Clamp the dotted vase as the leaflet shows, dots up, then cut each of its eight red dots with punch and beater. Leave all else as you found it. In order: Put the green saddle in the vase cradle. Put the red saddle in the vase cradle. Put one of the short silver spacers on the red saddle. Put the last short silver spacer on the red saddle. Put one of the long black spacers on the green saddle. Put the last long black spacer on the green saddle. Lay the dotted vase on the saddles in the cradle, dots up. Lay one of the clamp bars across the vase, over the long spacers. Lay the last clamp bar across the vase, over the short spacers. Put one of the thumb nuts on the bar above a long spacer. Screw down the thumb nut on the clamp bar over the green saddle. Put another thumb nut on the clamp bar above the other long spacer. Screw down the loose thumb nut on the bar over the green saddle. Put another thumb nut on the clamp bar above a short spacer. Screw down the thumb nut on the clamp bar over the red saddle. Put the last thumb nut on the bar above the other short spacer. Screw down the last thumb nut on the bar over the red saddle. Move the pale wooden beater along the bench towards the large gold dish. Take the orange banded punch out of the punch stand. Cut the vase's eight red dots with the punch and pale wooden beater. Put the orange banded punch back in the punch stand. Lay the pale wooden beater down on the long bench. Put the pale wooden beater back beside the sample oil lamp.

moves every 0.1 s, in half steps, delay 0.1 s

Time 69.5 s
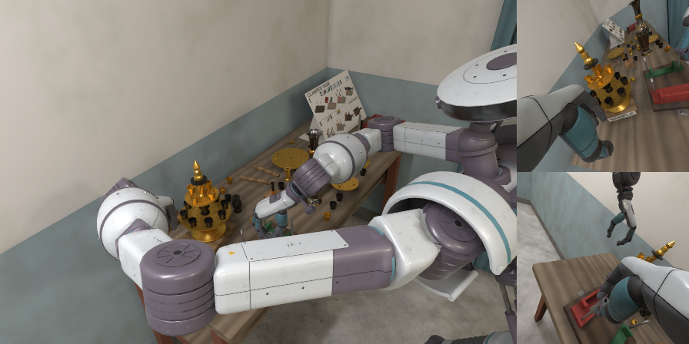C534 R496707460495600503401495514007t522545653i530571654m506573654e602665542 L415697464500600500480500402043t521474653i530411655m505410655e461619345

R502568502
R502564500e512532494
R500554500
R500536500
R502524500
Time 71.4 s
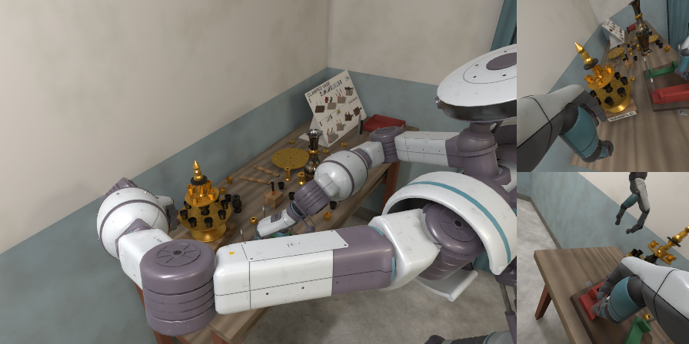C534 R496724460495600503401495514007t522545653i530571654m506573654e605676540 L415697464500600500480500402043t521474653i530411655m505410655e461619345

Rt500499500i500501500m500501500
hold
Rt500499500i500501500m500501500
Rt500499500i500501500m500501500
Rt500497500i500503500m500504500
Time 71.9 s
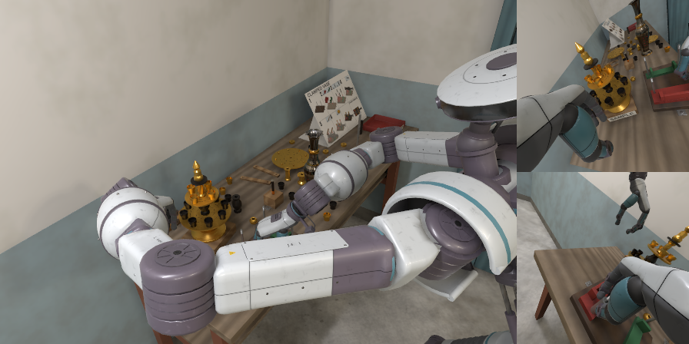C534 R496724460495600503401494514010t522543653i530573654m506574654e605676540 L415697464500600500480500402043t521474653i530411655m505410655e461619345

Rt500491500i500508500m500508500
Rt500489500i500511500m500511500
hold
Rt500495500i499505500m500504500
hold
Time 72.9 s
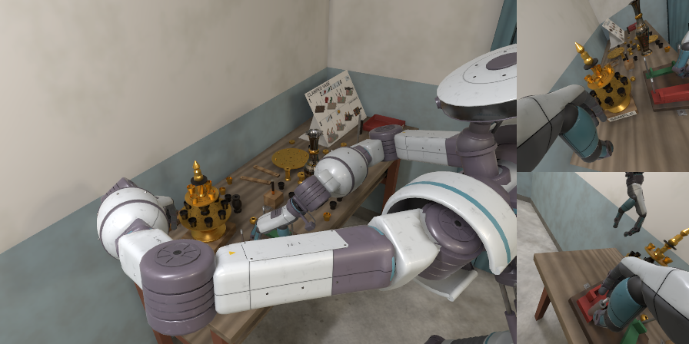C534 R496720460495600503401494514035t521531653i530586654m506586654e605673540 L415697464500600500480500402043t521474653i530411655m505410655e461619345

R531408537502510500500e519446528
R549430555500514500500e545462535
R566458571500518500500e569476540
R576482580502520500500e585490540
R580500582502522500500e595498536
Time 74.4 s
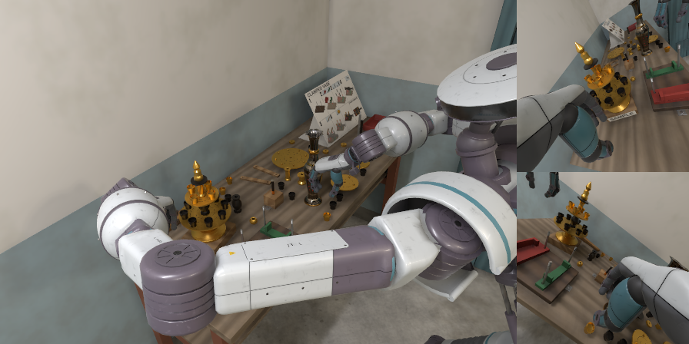C534 R548704515494600507419491557036t521530653i530586654m506586654e672661557 L415697464500600500480500402043t521474653i530411655m505410655e461619345

R576514584502520500500e610482484
R574512584500518500500e603480476
R574512586500518500500e597478472
R574512586500518500500e591476470
R574514586500518502500e587472468
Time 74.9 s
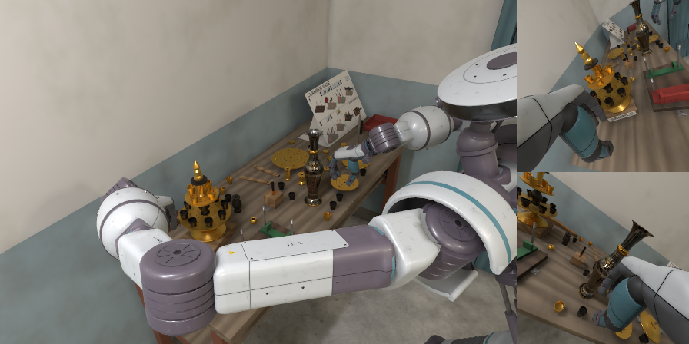C534 R568708537495599508430490571036t521530653i530586654m506586654e700656552 L415697464500600500480500402043t521474653i530411655m505410655e461618345

R572510588500518502500
R572510590500518500500
R570510588500518500500
R568510591500518500500
R566508593500516500500
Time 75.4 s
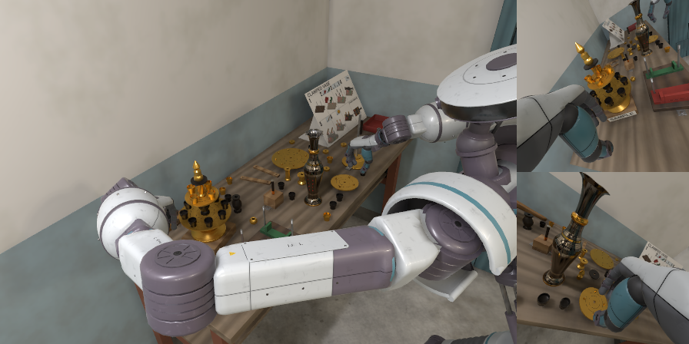C534 R587711561495600509443490581036t521530653i530586654m506586654e721649543 L415697464500600500480500402043t521474653i530411655m505410655e461619345

R564508593500516502500e545474473
R564506593500516502500
R564506595502516500500
R562510595500516500500
R560508597500516500500
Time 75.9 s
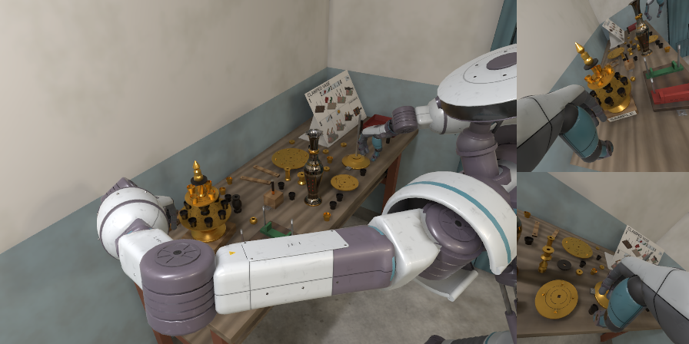C534 R604713585496600509455490589036t521530653i530586654m506586654e732644536 L415697464500600500480500402043t521474653i530411655m505410655e461619345

R558506599500514500500
R556506599500514500500
R554506599502514500500
R552506601502514500500e496496504
R550506601500514500500
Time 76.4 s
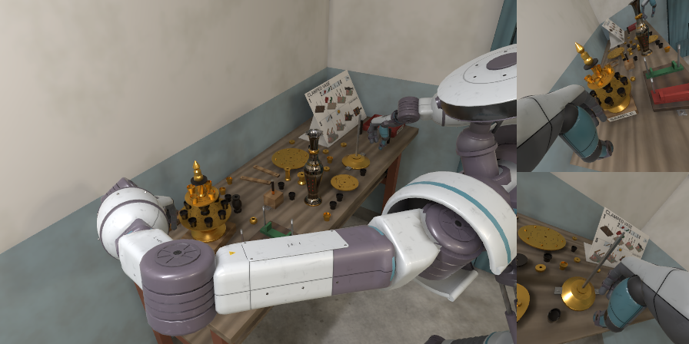C534 R619715612497600508468491594036t521530653i530586654m506586654e734643534 L415697464500600500480500402043t521474653i530411655m505410655e461619345

R546506603500512500500
R544508603500512500500
R542508605502512500500
R538508607502512500500
R536508607502510500500e457510529
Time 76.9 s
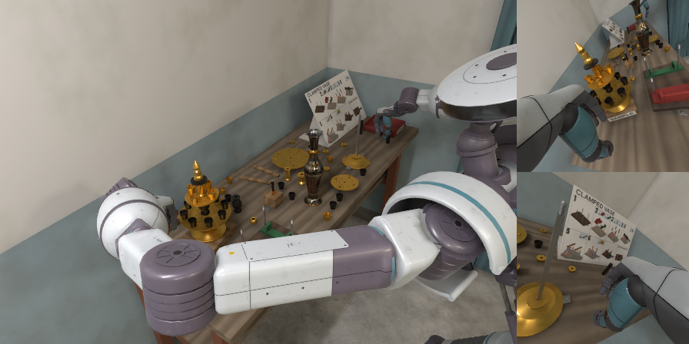C534 R632717639498600507478492597036t521530653i530586654m506586654e729645538 L415697464500600500480500402043t521474653i530411655m505410655e461619345

R532510609500510500500
R528510607502510498500
R522514602502508498500
R516514590502506498500
R509520560502506498500
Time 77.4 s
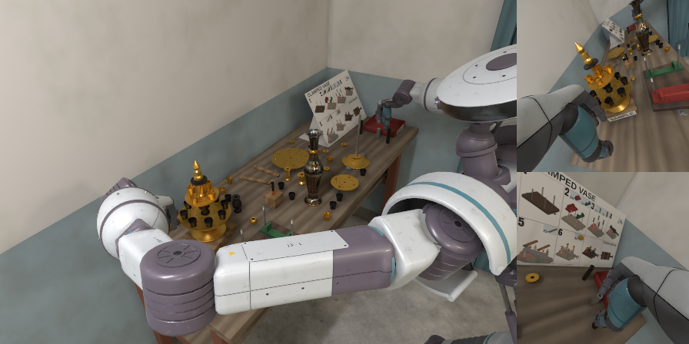C534 R640720667498600506487494599036t521530653i530586654m506586654e714649547 L415697464500600500480500402043t521474653i530411655m505410655e461619345

R503522532
R498516512502502500500
hold
hold
hold
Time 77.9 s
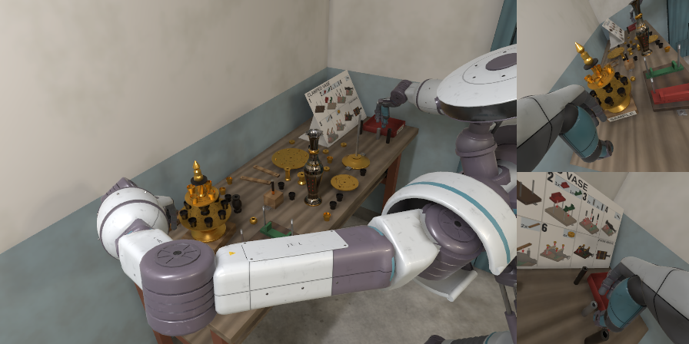C534 R642724676499600506490493599036t521530653i530586654m506586654e706652550 L415697464500600500480500402043t521474653i530411655m505410655e461619345

hold
R498502500
R494514502
R488528504
R488538506
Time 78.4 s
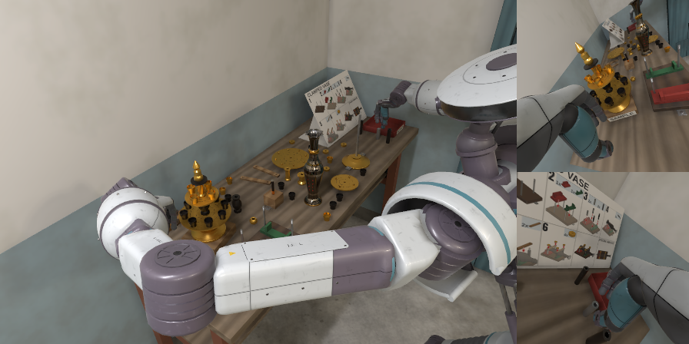C534 R641726676499600507490493599036t521530653i530586654m506586654e706653550 L415697464500600500480500402043t521474653i530411655m505410655e461619345

R492540506
R496536502
R500526498e492504504
R502512500
hold
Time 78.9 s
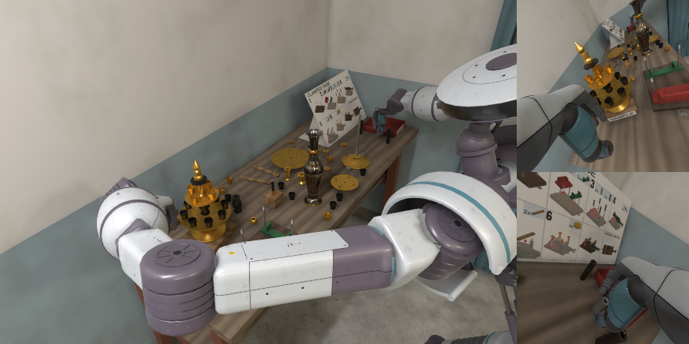C534 R639734677499600507490493599036t521530653i530586654m506586654e702656551 L415697464500600500480500402043t521474653i530411655m505410655e461619345

hold
Rt500503500i500499500m500499500
Rt500506500i500496500m500495500
hold
Rt500505500i500496500m500495500
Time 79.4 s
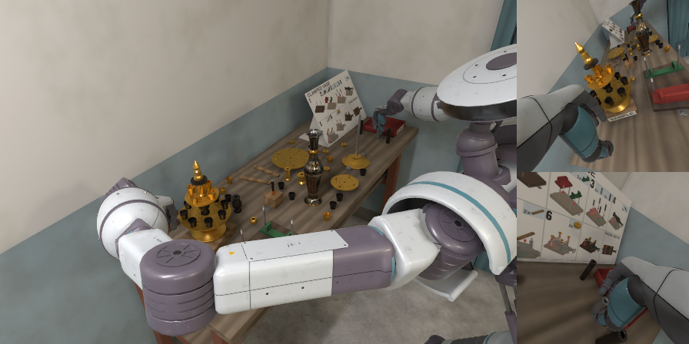C534 R639735677499600507490493599032t521532653i530585654m506585654e701656551 L415697464500600500480500402043t521474653i530411655m505410655e461619345

Rt500505500i500496500m500495500
Ri500496500m500495500
Rt500505500i500496500m500495500
Rt500505500i500495500m500495500
Rt500505500m500495500
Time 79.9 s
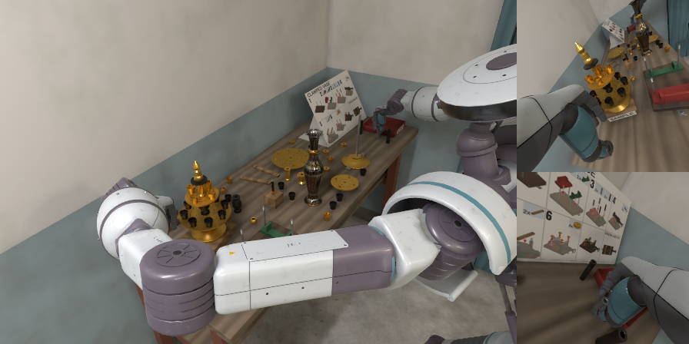C534 R639735677499600507490493599016t522540653i530578654m506576654e702656551 L415697464500600500480500402043t521474653i530411655m505410655e461619345

Rt500505500i500495500m500495500
Rt500500499i500495500m500495500
Rt500502499i500499500m500499500
Rt500507498i500497499m500499499
Rt501514496i500495498m500498498
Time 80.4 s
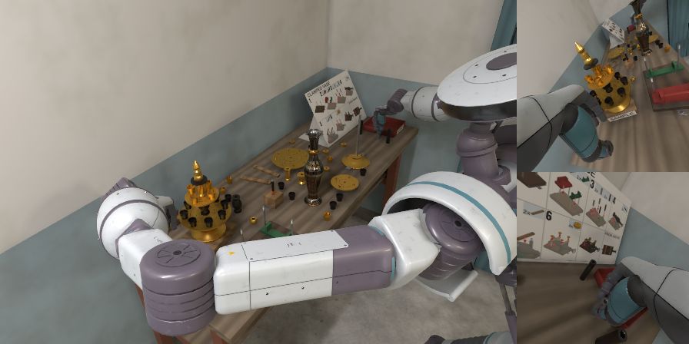C534 R639734677499600507490493599010t522542653i530574655m506571655e702656551 L415697464500600500480500402043t521474653i530411655m505410655e461619345

Rt501516495i500493497m500496498
Rt500512496
Rt500509498i500494498
Rt500508498
hold
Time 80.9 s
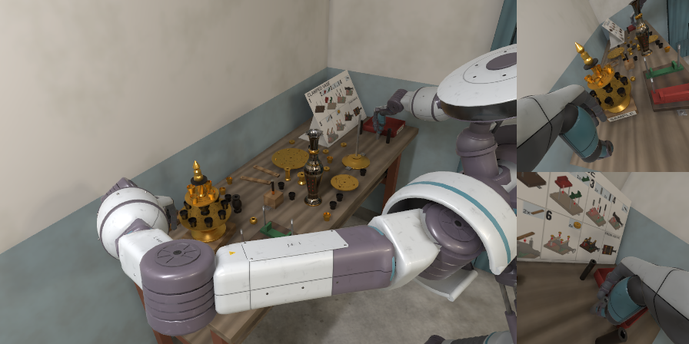C534 R639735677499600507490493599007t522545653i530574654m505572654e702656551 L415697464500600500480500402043t521474653i530411655m505410655e461619345

R498496500
R494480496
R486462492
R462454479500498498500
R435456465498496498500t500510497
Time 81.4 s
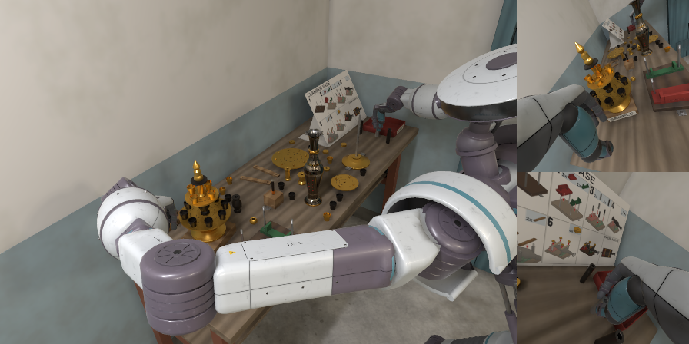C534 R638731677499600507490493599007t522545653i530573654m505572654e703655551 L415697465500600500480500402043t521474653i530411655m505410655e461619345

R417456456496496498500t500511497i499494498
R411458452496496498500t500513496i499493498m501495498e486484508
R409460448496494498500i499492498e484484508
R411460446496494500500e482488508
R411460444496494500500i500492497e480488508
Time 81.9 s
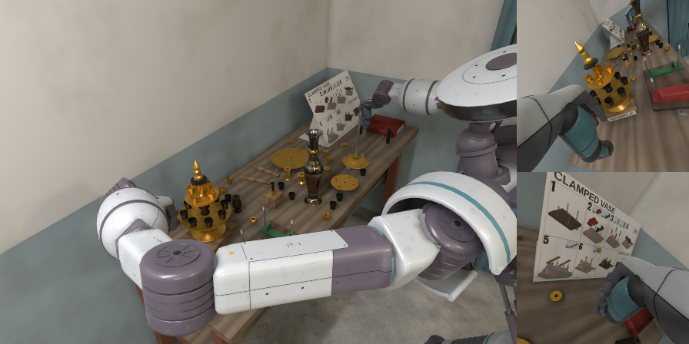C534 R615718663501600505485495599007t522545653i530573655m506572654e701651552 L415697464500600500480500402043t521474653i530411655m505410655e461619345

R411462444496494500500
R411466442496494498500
R411468440496494498500
R413468440498494500500e468492511
R413470438498492500500e466492511
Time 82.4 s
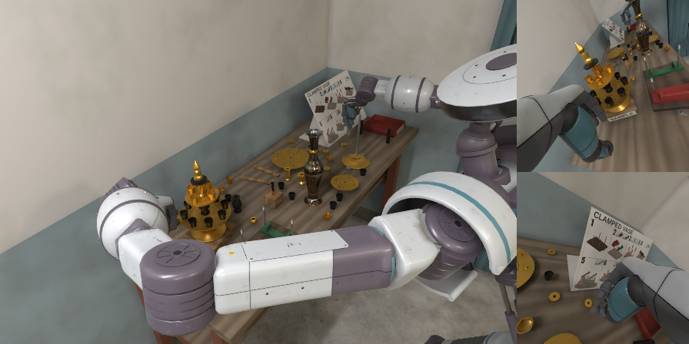C534 R594710650501600503481498598007t522545653i530573654m506572654e694650555 L415697464500600500480500402043t521474653i530411655m505410655e461619345

R415470436496492500500e462494511
R414472432496492500500e458496511
R414474432498494500500e458494511
R414476430498492500500e454494511
R416478430498492500500
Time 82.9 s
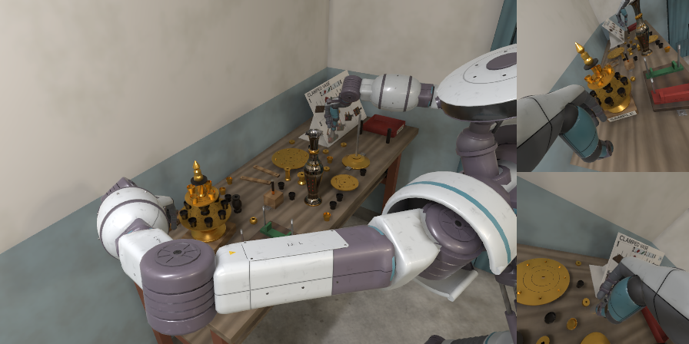C534 R569702630501600501474499596007t522545653i530573654m506572654e684648558 L415697464500600500480500402043t521474653i530411655m505410655e461618345

R418476428498492500500
R420482426498492500500
R420480424498490500500e450494507
R422480422498490500500e452492505
R422482422498490500500e446492505
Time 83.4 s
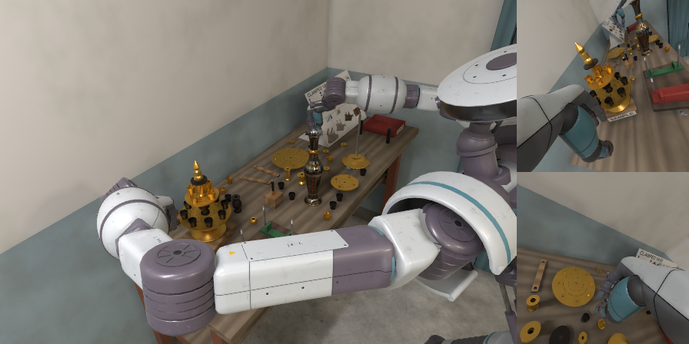C534 R550697613501600500467500594007t522545653i530573654m506572654e672648560 L415697464500600500480500402043t521474653i530411655m505410655e461619345

R424484420498490500500
R426486418498490500500
R428486416500490502500e446500499
R430490414500490502500e444498499
R432490413500490502500e442498497
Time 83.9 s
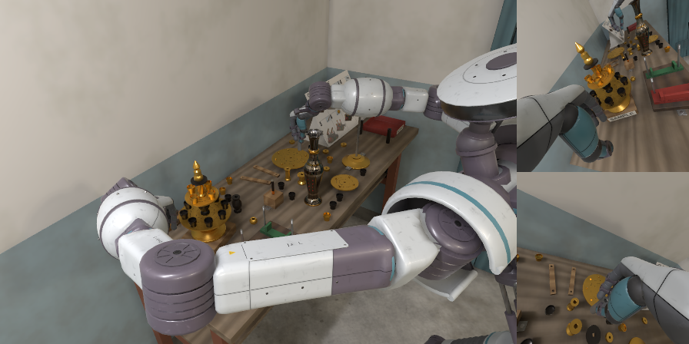C534 R528692589500600500458500591007t522545653i530573654m506572654e657647560 L415697464500600500480500402043t521474653i530411655m505410655e461618345

R432492411498490500500e440502495
R432488411500488502500e438500493
R436494407500488502500e438504491
R438494407500488502500e440500491
R440494407500490502500e438498489
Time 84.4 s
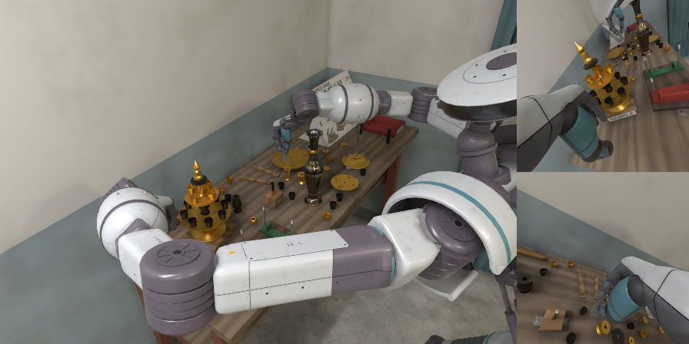C534 R511690565499600500449500586007t522545653i530573654m506572654e642648559 L415697464500600500480500402043t521474653i530411655m505410655e461618345

R442496405500490500500e436502485
R444498401502488500500e436504483
R446500401502488502500t501513496m501494497e436504481
R448502401502488502500e436506479
R448498401502488502500e435502477
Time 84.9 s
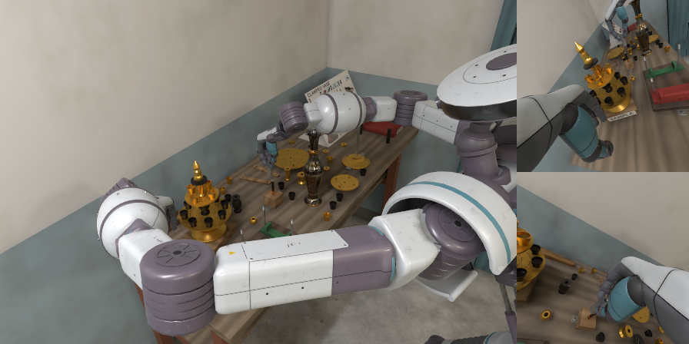C534 R496690539498600501440498580007t522545653i530573654m506572654e624648555 L415697464500600500480500402043t521474653i530411655m505410655e461619345

R450500399502488502500e435502475
R454502399502486502500e437502473
R456504397502486502500e435504469
R458504397502488502500e435504467
R458506395502488502500e433504463
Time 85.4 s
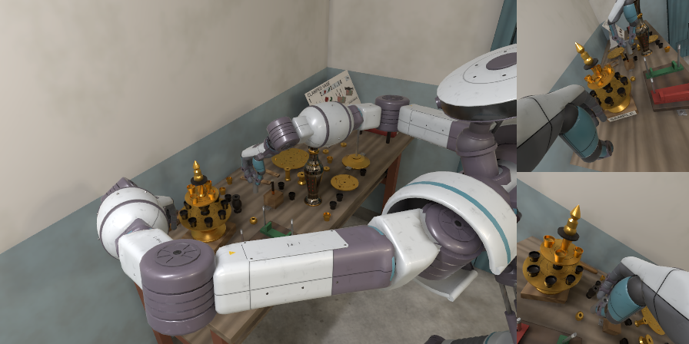C534 R483690513496600503431495572007t522545653i530573654m506572654e607649548 L415697464500600500480500402043t521474653i530411655m505410655e461618345

R460506395502488502500e435504461
R464506397502488502500e437504459
R468508403502488502500e443506461
R474510415502488502500e451506463
R483516440502492502500
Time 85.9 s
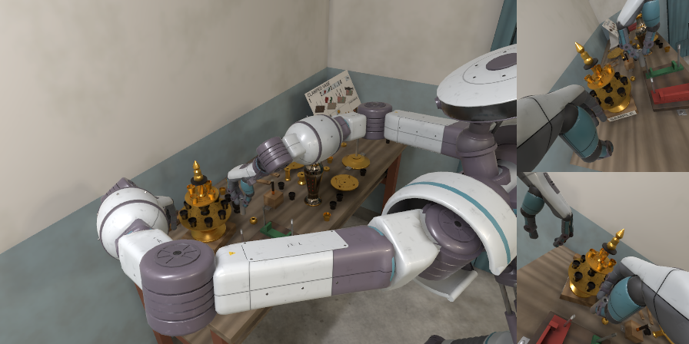C534 R473692486494600505424492564007t522545653i530573654m506572654e590650538 L415697464500600500480500402043t521474653i530411655m505410655e461619345

R491520468
R498518488500498500500
hold
hold
hold
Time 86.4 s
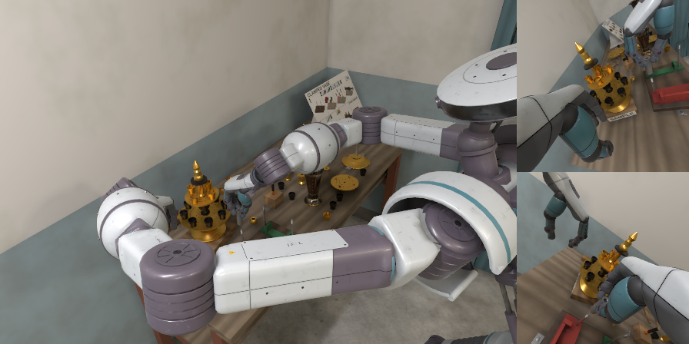C534 R471695480494600506422492562007t522545653i530573654m506572654e585652534 L415697464500600500480500402043t521474653i530411655m505410655e461618345

R500512500500500498500
R500524502498500496500
R500528502498500496500
R500522502
R500516500500500498500
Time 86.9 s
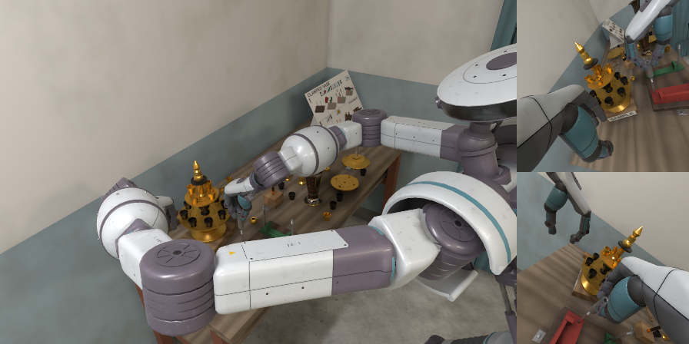C534 R471700480496600505422494562007t522545653i530573654m506572654e585654534 L415697464500600500480500402043t521474653i530411655m505410655e461618345

R500512500
R500510498e498498500
R500510498
R500504500
hold
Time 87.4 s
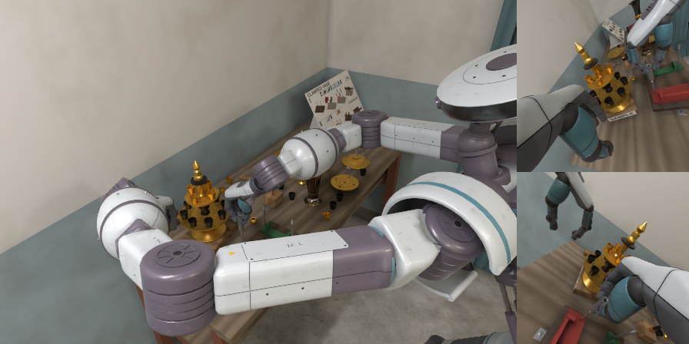C534 R471703480497600505422494562007t522545653i530573654m506572654e585655533 L415697464500600500480500402043t521474653i530411655m505410655e461619345

hold
hold
R500522500
R500546500
R500564500e506532496
R500566502e506530494
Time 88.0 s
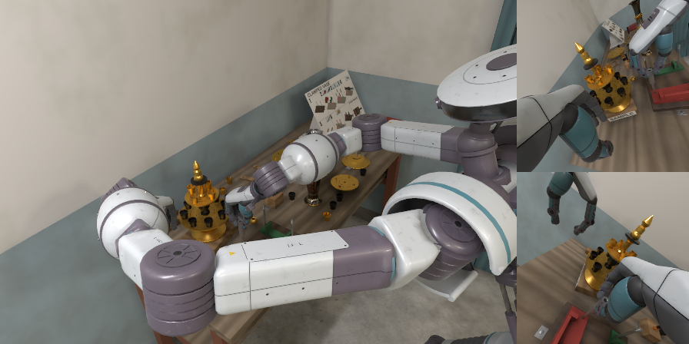C534 R471709480497600505422495562007t522545653i530573654m506572654e586658533 L415697464500600500480500402043t521474653i530411655m505410655e461619345

R502564502e506530494
R502554500e506528496
R502540500
R500522502
R500508500
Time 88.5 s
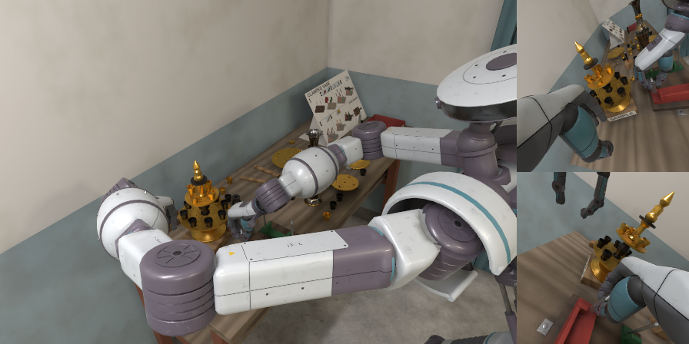C534 R471723480497600505422495562007t523545653i530573654m506572654e587665532 L415697464500600500480500402043t521474653i530411655m505410655e461619345

R502504500
hold
hold
Rt500510497i499494498m500496498
Rt500503499i500498499m500499499
Rt500499500i500501500m500501500
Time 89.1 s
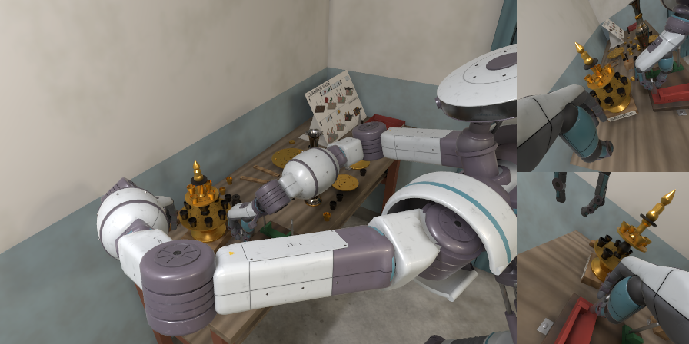C534 R471724480497600505422494562007t523545653i530573654m506572654e587666531 L415697464500600500480500402043t521474653i530411655m505410655e461619345

hold
Rt500499500i500501500m500501500
Rt500499500i500501500m500501500
Rt500497500i500503500m500503500
Rt499491500i500507500m500508500
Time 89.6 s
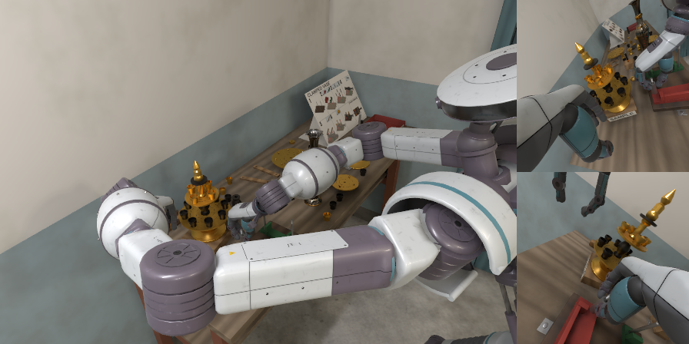C534 R471724480497600505422494562011t523543653i531576654m506573654e587666532 L415697464500600500480500402043t521474653i530411655m505410655e461619345

Rt499489500i499512500m500510500
Rt499490500i499509500m500509500
Ri499504500
Ri500499500
R500496500i500499500m500501500
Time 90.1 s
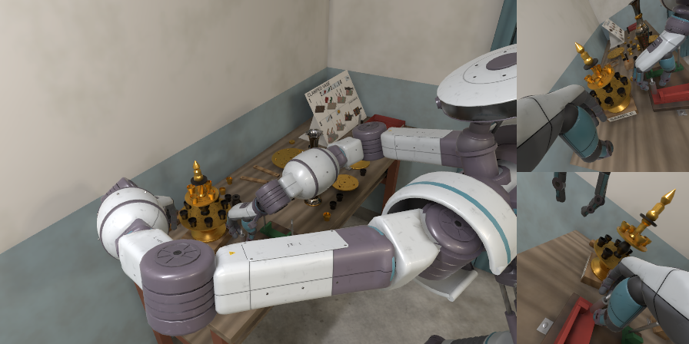C534 R471724480497600505422494562034t522531653i530586654m506585654e587666532 L415697464500600500480500402043t521474653i530411655m505410655e461619345

R500472500t500499500m500501500
R500446502t500499500i500501500e496470506
R504418508m500501500e500454514
R512404518e508446522
R525400531e521448532
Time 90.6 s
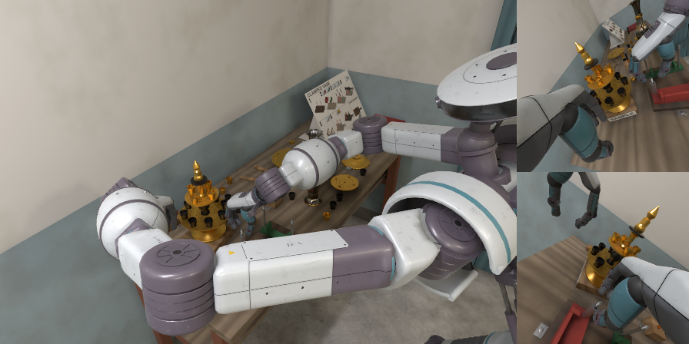C534 R472711481496600505422494562035t521530653i530586654m506586654e587661533 L415697464500600500480500402043t521474653i530411655m505410655e461618345

R533402541e533448537
R541408551500500500500e545452541
R545412557e555454543
R553422561e561462543
R557426563498500500500e567464543
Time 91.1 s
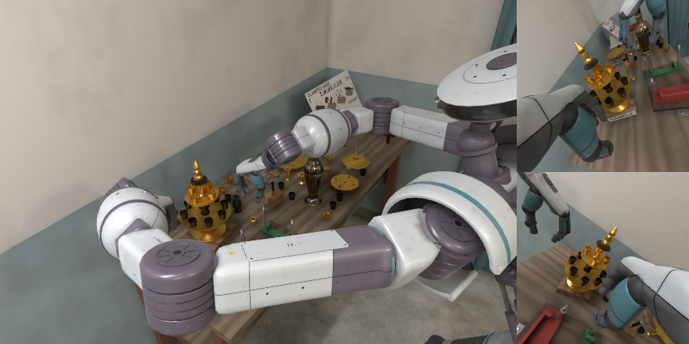C534 R482687493496600505422494562036t521530653i530586654m506586654e597648543 L415697464500600500480500402043t521474653i530411655m505410655e461618345

R563434567e577468542
R566438569500500500500e581470540
R570442570e583472536
R572450570500500500500e589478534
R574452570e595480532
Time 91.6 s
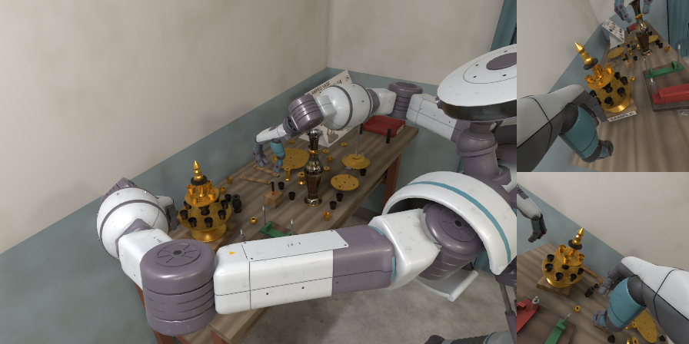C534 R500670511495600505422493562036t521530653i530586654m506586654e617639554 L415697464500600500480500402043t521474653i530411655m505410655e461619345

R576458572e595484526
R580464572e603488524
R582468572498500500500e604490518
R582474574e606494514
R584476574500500500500e606494508
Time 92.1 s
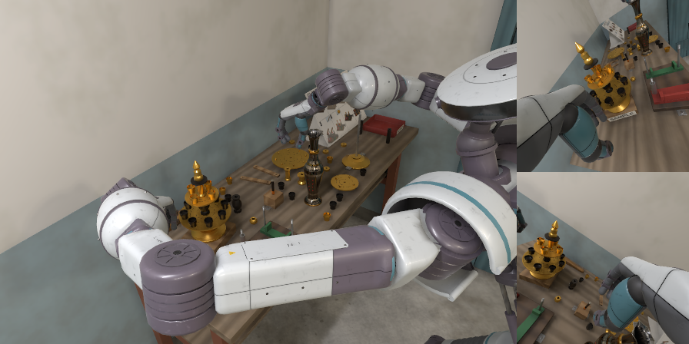C534 R521660530494600504422493562036t521530653i530586654m506586654e644636560 L415697464500600500480500402043t521474653i530411655m505410655e461619345

R584482572e608498504
R586486572e608500498
R586492572e610502494
R586494574500500500500e608500488
R586498574e604502482
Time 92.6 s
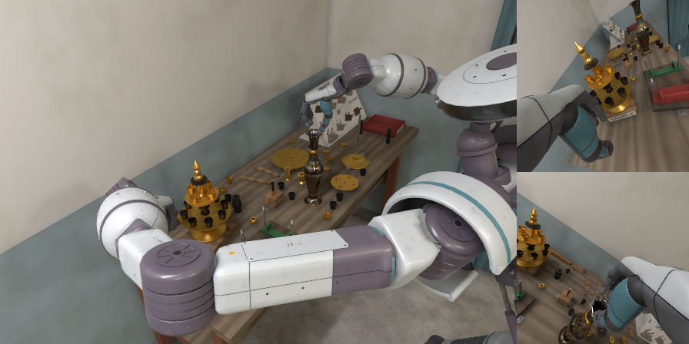C534 R541656548494600504422493562036t521530653i530586654m506586654e673635561 L415697464500600500480500402043t521474653i530411655m505410655e461619345

R586498574e602502478
R588506574e599504474
R588512572e597504470
R586510572
R584514574
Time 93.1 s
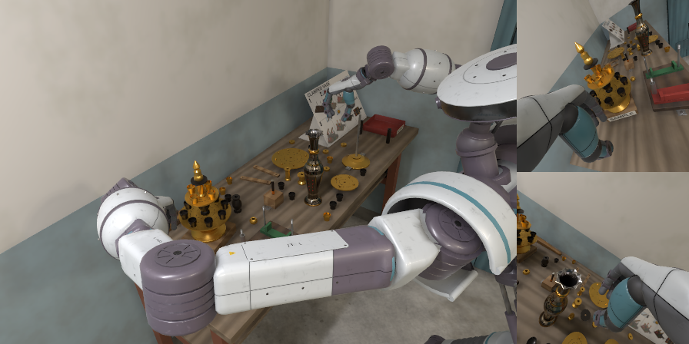C534 R566657569494600504421492561036t521530653i530586654m506586654e700636554 L415697464500600500480500402043t521474653i530411655m505410655e461619345

R584522572
R584522574
R584526574
R582530574500502500500
R580532572
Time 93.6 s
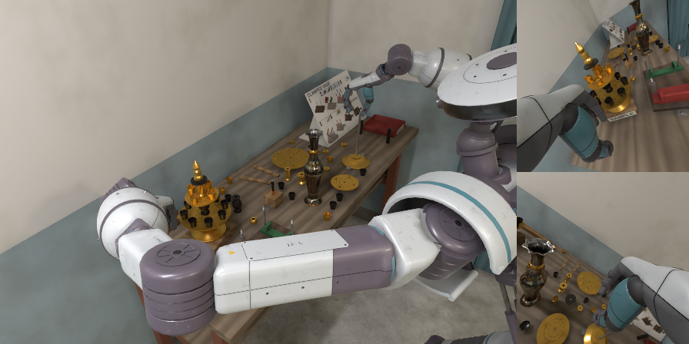C534 R588663588494600504421493561036t521530653i530586654m506586654e720637545 L415697464500600500480500402043t521474653i530411655m505410655e461618345

R580534572e551492467
R578536572
R578538574
R576542574
R574546574502502500500
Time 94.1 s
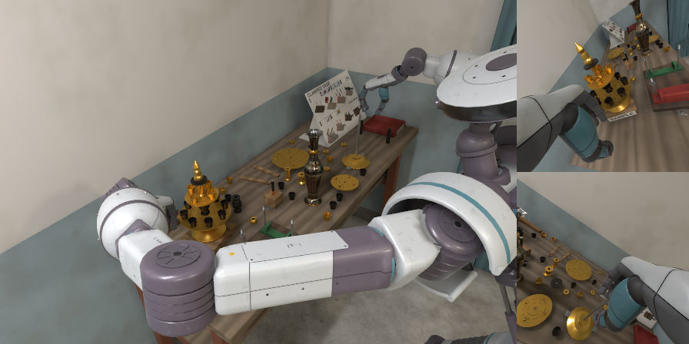C534 R609673608494600503422493562036t521530653i530586654m506586654e732636536 L415697464500600500480500402043t521474653i530411655m505410655e461619345

R572548574
R570548574
R568550575
R566554575
R562556577502502498500
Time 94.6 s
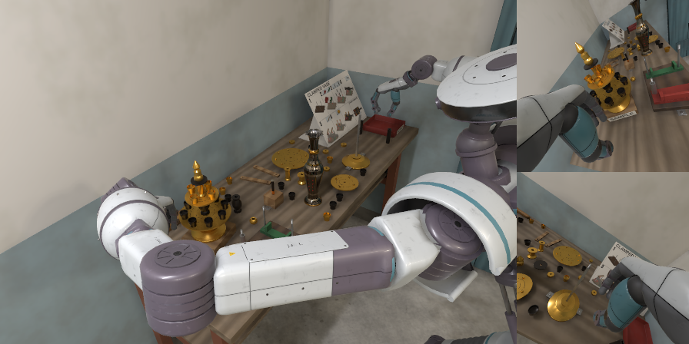C534 R627686628493600504422492562036t521530653i530586654m506586654e736638533 L415697464500600500480500402043t521474653i530411655m505410655e461619345

R560558577e486506510
R558560575
R556560577
R554566575
R550566577502502498500
